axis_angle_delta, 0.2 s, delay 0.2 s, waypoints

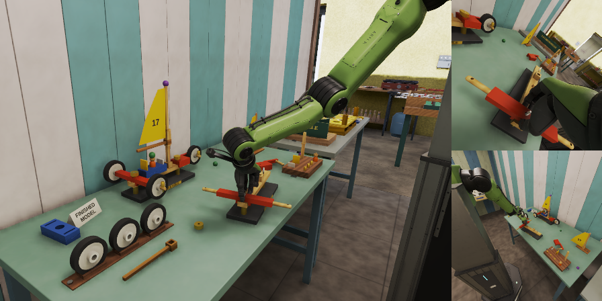R 359 -459 82, -1 2 -100, -89 -46 0, 22, tips 14 28 124, 23 66 125, 6 66 125, -10 43 55. Base. Camera 950 133 493, -62 -72 -31, -76 64 3

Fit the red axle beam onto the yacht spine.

position: 0.0 0.0 -0.1; rotation: 0.84 -0.53 -0.14 0.3; gripper: 3.1; thumb: 0.0 -0.5 0.0; index: 0.0 0.5 0.0; middle: 0.0 0.5 0.0; ring: 0.0 -0.1 0.1
base: 0.0 0.0 0.0
